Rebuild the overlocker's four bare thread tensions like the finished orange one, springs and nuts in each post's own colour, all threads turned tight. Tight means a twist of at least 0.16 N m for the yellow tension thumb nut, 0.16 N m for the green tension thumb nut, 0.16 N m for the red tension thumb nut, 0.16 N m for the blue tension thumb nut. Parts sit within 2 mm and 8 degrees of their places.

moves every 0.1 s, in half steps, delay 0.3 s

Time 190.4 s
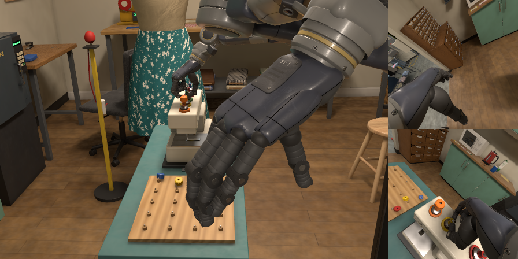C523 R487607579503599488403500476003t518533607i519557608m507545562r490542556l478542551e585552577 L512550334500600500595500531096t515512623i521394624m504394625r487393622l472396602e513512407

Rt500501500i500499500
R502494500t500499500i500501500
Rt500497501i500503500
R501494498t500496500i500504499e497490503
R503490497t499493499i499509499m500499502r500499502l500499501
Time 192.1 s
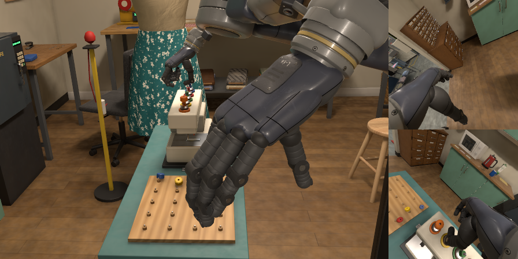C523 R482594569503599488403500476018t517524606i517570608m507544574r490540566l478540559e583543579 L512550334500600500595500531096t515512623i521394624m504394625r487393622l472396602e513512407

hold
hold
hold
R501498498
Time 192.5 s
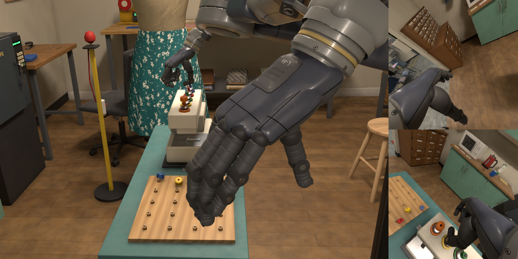C523 R482594569503599488403500476018t517524606i517570608m507544574r490540566l479539560e583543579 L512550334500600500595500531096t515512623i521394624m504394625r487393622l472396602e513512407

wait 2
R503498497t500500501i499501502m500500501
Rt501495509i499508510m499501512
Rt502482516i501521516m498509532
Rt499471515i503530513m499538546
Rt500472507i505522505m501559536
Rt498482501i506509500m502544517
Rt498492499i504504499m501525501
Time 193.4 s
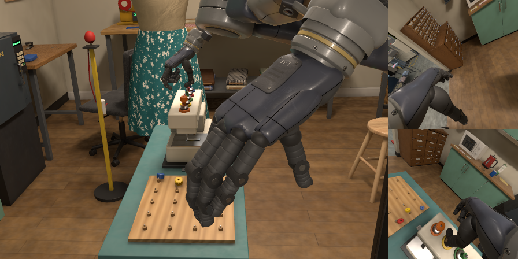C523 R482594568503599488403500476040t518512620i517587623m505547599r490540566l479539560e583543579 L512550334500600500595500531096t515512623i521394624m504394625r487393622l472396602e513512407

Rm500511499
hold
R498498492t500509501i501491500m500489500
R493498481t500511501i500488501m500488500
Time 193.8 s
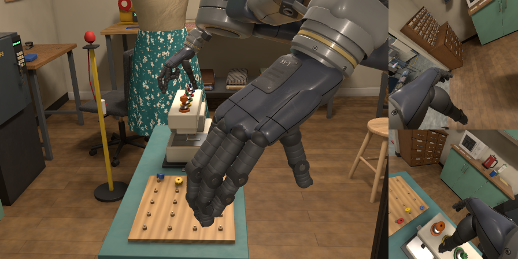C523 R482594568503599488403500476096t515488623i523604625m506603625r490540566l479539560e583543579 L512550334500600500595500531096t515512623i521394624m504394625r487393622l472396602e513512407

R487498464t500514501i500488500m500488500
R479498448500504500500t500512500i500488500m500488500e473488501
R476500436498508499500t500512500i500488500m500488500e473484501
R473500433498512500500t500512500i500488500m500488500e469484500
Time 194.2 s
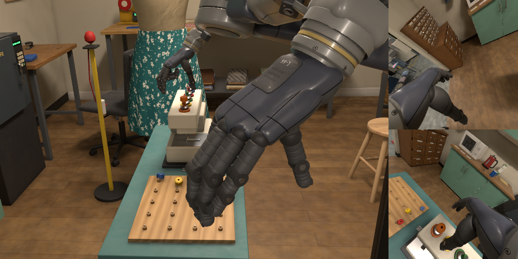C523 R481594566503599488403500476082t515498624i523595625m506595625r490540566l479539560e581543579 L512550334500600500595500531096t515512623i521394624m504394625r487393622l472396602e513512407

R473504435498514500500t500511500i500489500m500489500e467486498
R476514436496516501500t500509500i500495500m500495500e464488497
R477528442496516501500t500502500i500496500m500496500
R481542449496518501500t500503500
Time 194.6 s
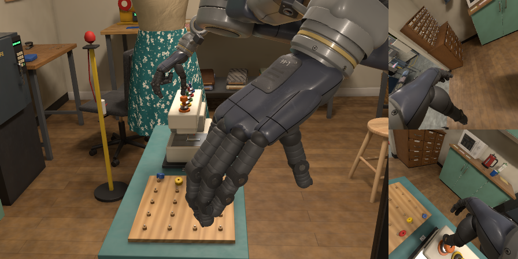C523 R475594552502599486402500482052t515513625i523580625m506580625r490540566l479539560e575539579 L512550334500600500595500531096t515512623i521394624m504394625r487393622l472396602e513512407

R483554459496518501500i500497500m500497500
R488560468496518501500i500499500m500499500
R492564475496520501500
R495566481496520501500e481536488
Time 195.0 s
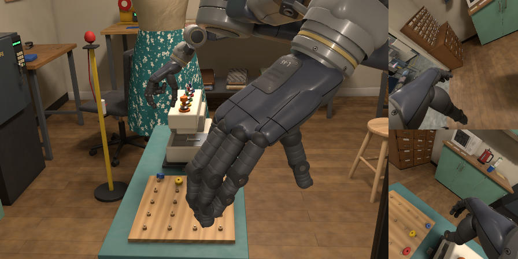C523 R469602541500599483400499495041t515519625i523574625m506574625r490540566l479539560e568540578 L512550334500600500595500531096t515512623i521394624m504394625r487393622l472396602e513512407

R496568484498520500500
R497570488498520500500
R497570488496518501500
R499570488496516501500
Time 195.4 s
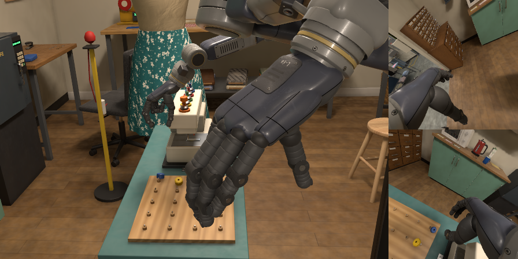C523 R467616536497598480400499509038t515520625i523573625m506573625r490540566l479539560e564549575 L512550334500600500595500531096t515512623i521394624m504394625r487393622l472396602e513512407

R499570490498516500500e496558474
R498570490498514500500e493552473
R498568492498512500500
R500564494500508500500
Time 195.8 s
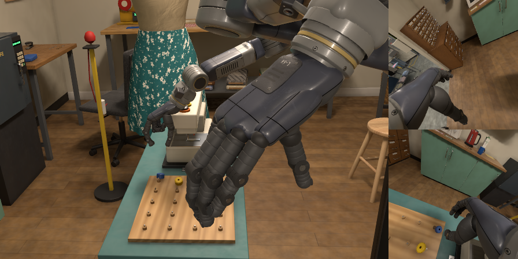C523 R466632533495597478403500522038t515520625i523573625m506573625r490540566l479539560e563562570 L512550334500600500595500531096t515512623i521394624m504394625r487393622l472396602e513512407

R501554496500504500500
R501538498500502502500
R502522500
hold
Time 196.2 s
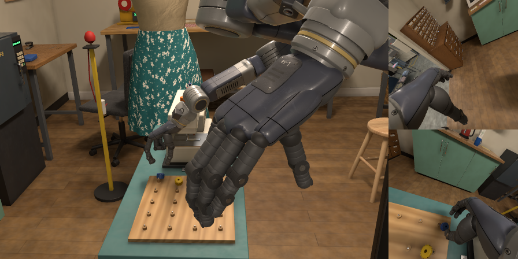C523 R465647531493597478404500530038t515520625i523573625m506573625r490540566l479539560e562572565 L512550334500600500595500531096t515512623i521394624m504394625r487393622l472396602e513512407

hold
hold
hold
R501512498t500504500i500496500m500496500
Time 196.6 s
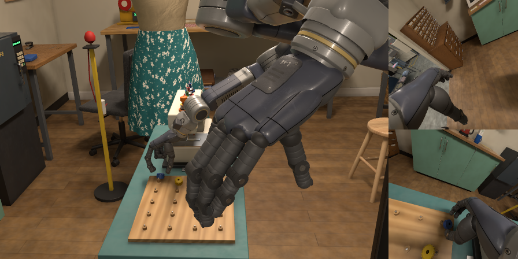C523 R465651531492597478405500530038t515520625i523573625m506573625r490540566l479539560e563574563 L512550334500600500595500531096t515512623i521394624m504394625r487393622l472396602e513512407

R501526496t500505500i500495500m500495500
R501520496t500505500i500495500m500495500
Rt500505500i500495500m500495500
Rt499505500i500495500m500495500
Rt499505500i500495500m500495500
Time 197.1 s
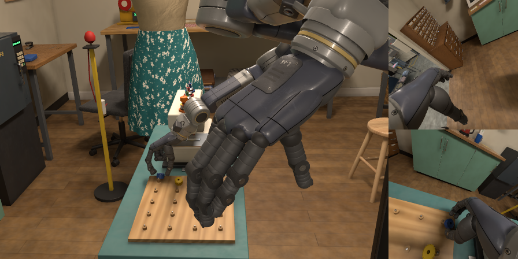C523 R465655531493597478405500530031t515524625i523569625m506569625r490540566l479539560e562576562 L512550334500600500595500531096t515512623i521394624m504394625r487393622l472396602e513512407

Rt500505500i500495500m500495500
Rt500501500i500499500m500499500
Rt501508498i500497499m500497499r500500499l500500499
Rt501515495i499494498m500494497r500500497l500500497
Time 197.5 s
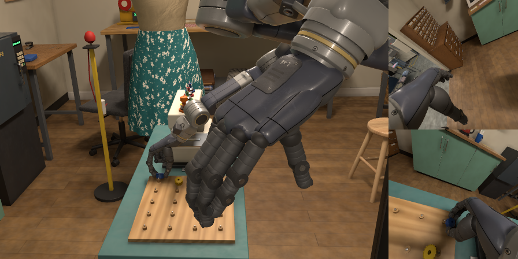C523 R465655531492597478405500530021t515528625i524564626m506564626r490540566l479539560e562576562 L512550334500600500595500531096t515512623i521394624m504394625r487393622l472396602e513512407

R502494500t502519494i499492497m500492496l501500497
R502488500t502517494r500500497e493488506
R502476500t501517494i499491497m500490496r500500497l501501497
R501464498t501515496i499492498m500492497
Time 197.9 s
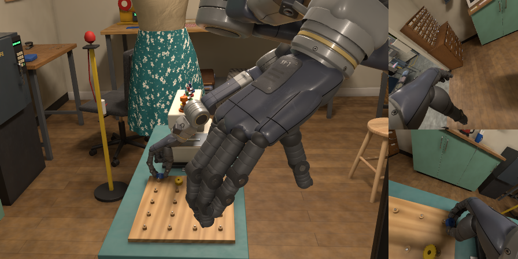C523 R465655531493597478405500530019t515530624i524563626m506564625r490540564l479539558e562576562 L512550334500600500595500531096t515512623i521394624m504394625r487393622l472396602e513512407

R502446501t501512497i499494499m500493498r500500497l500500498
R503428503502498500500r500501497l500500498
R504408507t502514496i498494498l500500498e496446532
R504396509504496499500t501513496r500501498l500501498
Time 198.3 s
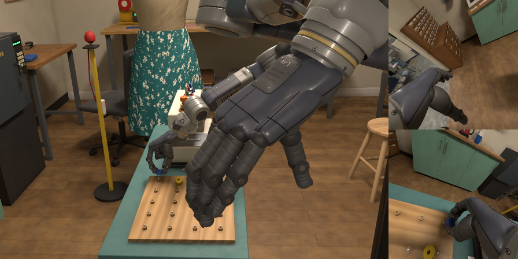C523 R465649531492597478405499530018t515530624i524562625m507564625r490540561l479540554e563572565 L512550334500600500595500531096t515512623i521394624m504394625r487393622l472396602e513512407

R505392513504494499500t502514496r500501498
R505392513504494499500t502516496i499493498m499492497l500501499
R509394518505494497500t502517495i499492498m499491497r500501499l500501499e501426527
R512400530505494497500t502518494m499491496e506422525
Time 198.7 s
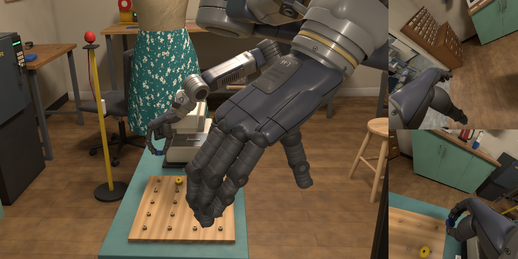C523 R465629533493598480404499528019t515529624i524563625m507564625r490541558l479540552e564560572 L512550334500600500595500531096t515512623i521394624m504394625r487393622l472396602e513512407

R515410550506494499500i499491497r499501499e524430523
R521422567506492499500m500491496r499501499l500501500
R524438580508492498500
R527454590508494498500
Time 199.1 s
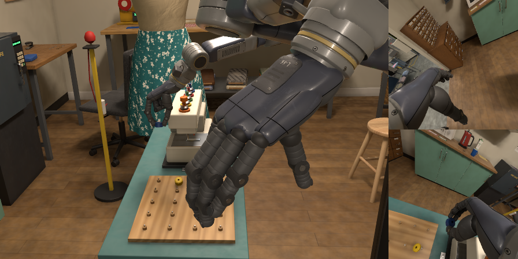C523 R467606539495599484403499524018t515530624i524563626m506563625r490542557l478541551e567544577 L512551334500600500595500531096t515512623i521394624m504394625r487393622l472396602e513512407

R528466596506494499500e545480507
R531476599506492499500e540488504
R532486601508492500500e540498502
R532492601508494500500e531506500
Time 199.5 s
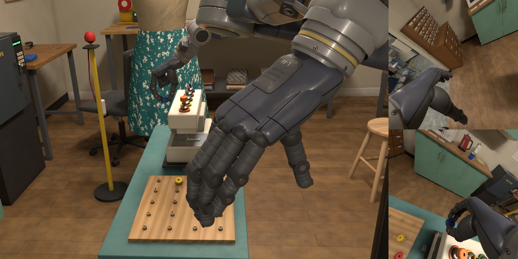C523 R473594557497599489402499519018t515530624i524562625m506563625r490543556l478542551e577537580 L512550334500600500595500531096t515512623i521394624m504394625r487393622l472396602e513512407

R530496602506494499500e520514499
R530498602506494499500e514514499
R531500599508494498500e508514498
R531500599508494498500e501514498
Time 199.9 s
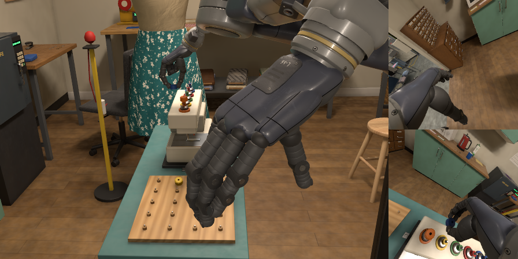C523 R479591580498600494401499514018t515530624i524562625m506563625r490543556l478542551e585538580 L512550334500600500595500531096t515512623i521394624m504394625r487393622l472396602e513512407

R532502601506496500500e494512500
R531502597504496501500e487510499
R526506578504498499500e482506501
R518512553504498499500
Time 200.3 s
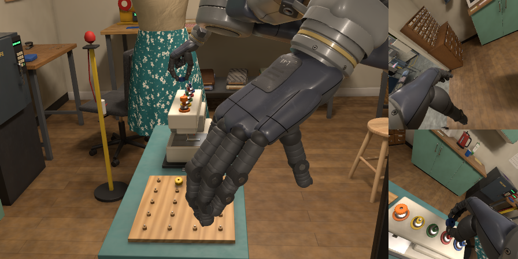C523 R487592606500600498400500509018t515530624i524562625m506563625r490543556l478542551e586541579 L512550334500600500595500531096t515512623i521394624m504394625r487393622l472396602e513512407

R509514527
R504514507
R502508500
R503502497
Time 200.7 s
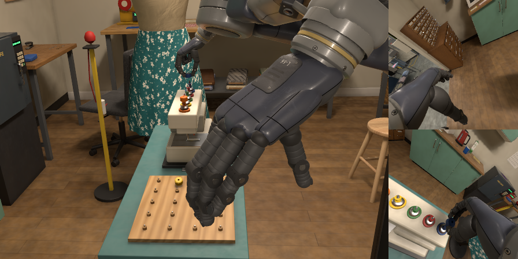C523 R490594618500600500400500508018t515530624i524562625m506563625r490543556l478542551e583543579 L512550334500600500595500531096t515512623i521394624m504394625r487393622l472396602e513512407

hold
hold
hold
R503500497505500503500
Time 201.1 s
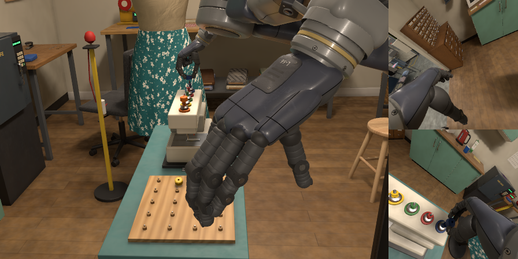C523 R490596619500600500400500508018t515530624i524562625m506563625r490543556l478542551e583544579 L512550334500600500595500531096t515512623i521394624m504394625r487393622l472396602e513512407

R505500497508500506500
R505502497505500505500
R503506497
R501508498
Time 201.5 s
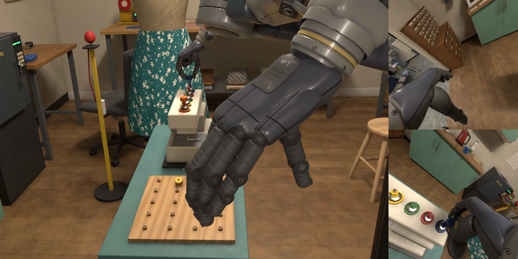C523 R491597619497600504400497508018t515530624i524562625m506563625r490543556l478542551e585545579 L512550334500600500595500531096t515512623i521394624m504394625r487393622l472396602e513512407

R501506498
R501506498
R503506497
hold
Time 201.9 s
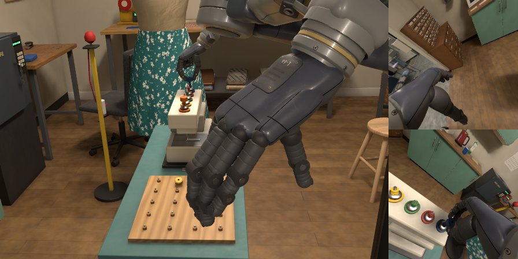C523 R491599619497600504400497508018t515530624i524562625m506563625r490543556l478542551e585546579 L512550334500600500595500531096t515512623i521394624m504394625r487393622l472396602e513512407

hold
hold
R502500500495500497500t501509498i499496499m500496499
R500500500492500494500t500501500i500500501m500499500
R500500500495500495500t500499500i500501500m500502500
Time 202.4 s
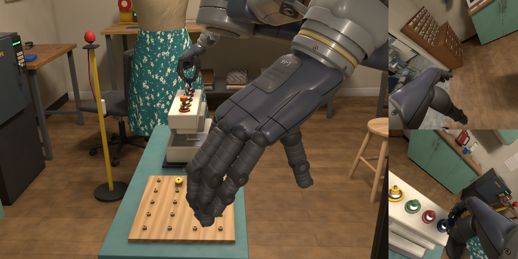C523 R491599618497600504400497508018t515529624i524562625m506562625r490543556l478542551e586547579 L512550334500600500595500531096t515512623i521394624m504394625r487393622l472396602e513512407

R503502495t500498500i500503500m500503500
R513502478t500498499i500503499m500504500
R521500468e531496500
R520498489t500499500
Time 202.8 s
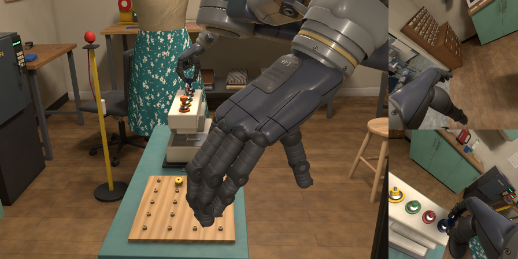C523 R491600619500600500400500508021t515527625i525563626m506564625r490543556l478542551e583546579 L512550334500600500595500531096t515512623i521394624m504394625r487393622l472396602e513512407

R513498519i500501500m500495498
R510498539m500491497
R504498542m500490497
R486500534m500492498
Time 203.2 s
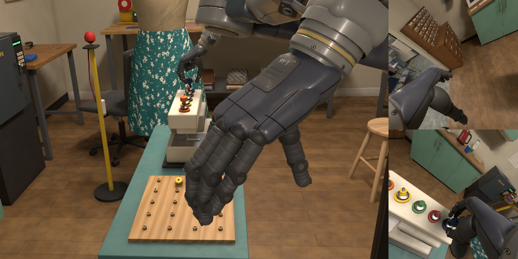C523 R493600617500600500400500508029t515526624i525566625m506574626r490543556l478542551e586546579 L512550334500600500595500531096t515512623i521394624m504394625r487393622l472396602e513512407

R469500514i498493499m500499500
R471498485i499497500m500502501r500500501l500500501
R487496464i499500500m500504501r500500503l501498503e507494502
R496496453i500502500m500503501r500499503l500499503
